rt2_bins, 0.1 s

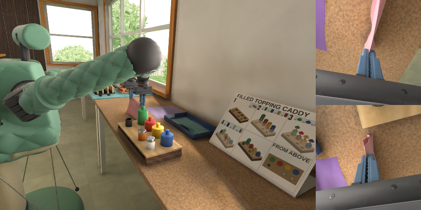R 646 -123 905, 0 0 -100, -100 -2 1, 2. L 643 77 904, 0 0 -100, -100 -1 0, 2. Base. Camera 216 -1124 1235, 46 84 -29, 89 -46 5

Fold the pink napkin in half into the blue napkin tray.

0 134 128 125 128 128 128 255 134 128 125 128 128 128 255 128 128 128
